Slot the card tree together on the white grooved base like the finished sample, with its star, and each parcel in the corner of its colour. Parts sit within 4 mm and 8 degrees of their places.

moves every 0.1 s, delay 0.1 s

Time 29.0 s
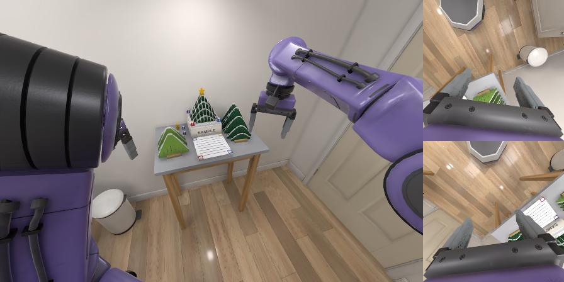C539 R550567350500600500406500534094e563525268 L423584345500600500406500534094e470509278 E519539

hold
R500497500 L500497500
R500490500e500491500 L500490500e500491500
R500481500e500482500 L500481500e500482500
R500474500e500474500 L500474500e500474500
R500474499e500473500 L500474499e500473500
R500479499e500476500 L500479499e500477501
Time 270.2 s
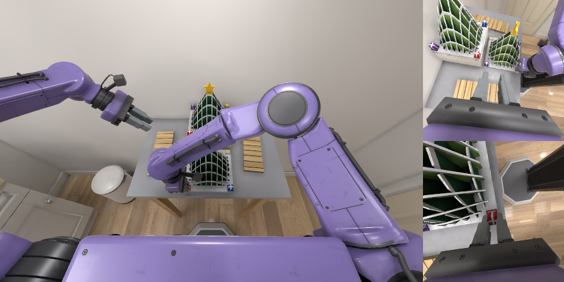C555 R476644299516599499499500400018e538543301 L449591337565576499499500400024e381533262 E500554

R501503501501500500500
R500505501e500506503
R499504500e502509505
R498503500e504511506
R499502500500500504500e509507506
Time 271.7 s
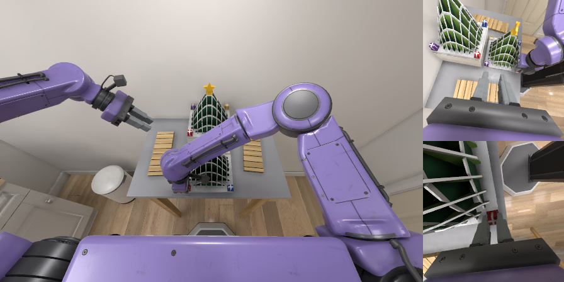C555 R476646300500600500498500400026e547546306 L449592337565576499499500400024e381533262 E500554

hold
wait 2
R500484499
R500468499
R500448500e516473493
R501438500e519471491
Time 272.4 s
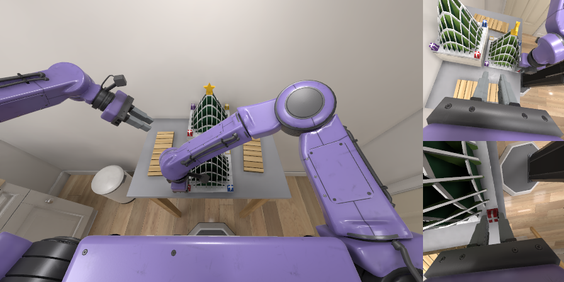C555 R476640299500600500498500400024e549541304 L449592337565576499499500400024e381533262 E500554

R501431500e520470489
R501430500500500500516e518469486
R500430500e515471485
R500430501e514472484
R502430503499501500500e513474483
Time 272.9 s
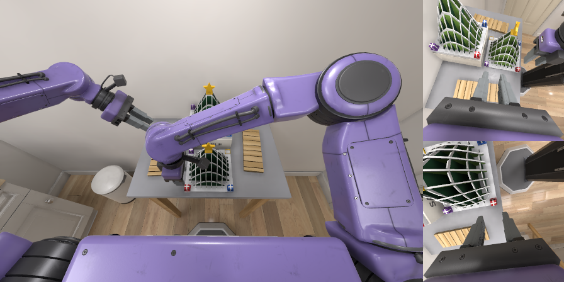C555 R476610300500600501498501400040e557528298 L449591337565576499499500400024e381533262 E500554

R506431508500504500500e515475482
R515439517500509500500e520478483
R524449528501515500500e524482485
R533470537501519501500e528490491
R537489542501522501500e530497495
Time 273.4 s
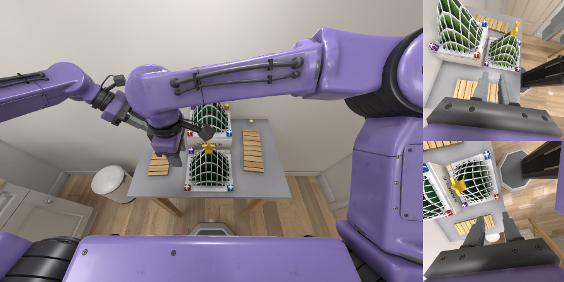C555 R482583306499600501486501401040e566519292 L449591337565576499499500400024e381533262 E500554

R539508545501524501500e529503500
R539519545502524501500e526507502
R538526545502524501500e525510504
R538528544502524501500e523511505
R539529545502524501500e520512505
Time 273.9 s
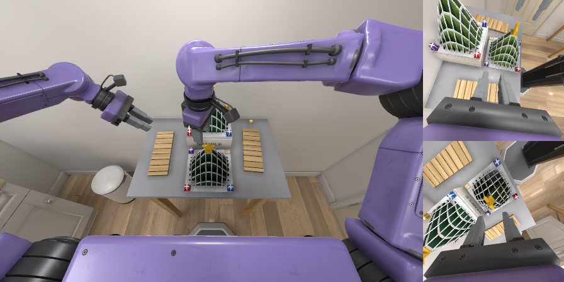C555 R499588325498600504452503412040e578522292 L449591337565576499499500400024e381533262 E500554

R539529545502524501500e519512505
R539529545503523501500e516513505
R539529544503523501500e514514506
R539529544503523501500e512515507
R539529544502524501500
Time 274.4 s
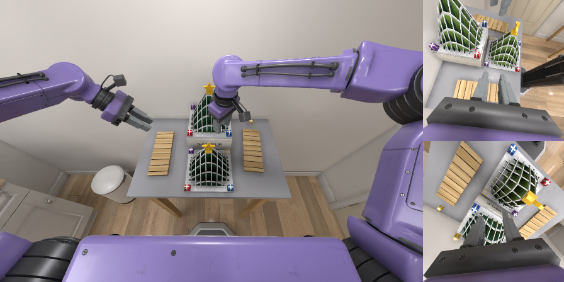C555 R516601345498600508424504435040e585528295 L449591337565576499499500400024e381533262 E500554

R539529545502524501500
R539530545502524501500
R538529545503524502500
R538529544503524502500e503521511
R539528544503523501500e501524512
